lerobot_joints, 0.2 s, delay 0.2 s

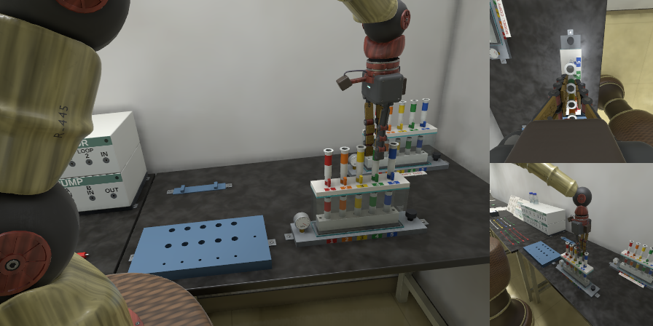R joints 68 29 23 70 -1 57 39, 286 -648 1028, 0 -3 -100, -96 29 -1, 14. Torso joints 257. Base. Camera -278 -142 1352, 86 -28 -43, -35 -93 -9
{"j1.pos": 68.3, "j2.pos": 29.0, "j3.pos": 22.9, "j4.pos": 69.7, "j5.pos": -0.5, "j6.pos": 56.6, "j7.pos": 38.5, "grip.pos": 11, "t1.pos": 257.3, "forward.pos": 0.0, "left.pos": 0.0, "turn_left.pos": 0.0}

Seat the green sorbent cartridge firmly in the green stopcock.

{"j1.pos": 68.3, "j2.pos": 29.2, "j3.pos": 23.0, "j4.pos": 69.7, "j5.pos": -0.5, "j6.pos": 56.6, "j7.pos": 38.5, "grip.pos": 28, "t1.pos": 257.2, "forward.pos": -0.1, "left.pos": -0.2, "turn_left.pos": 0.0}
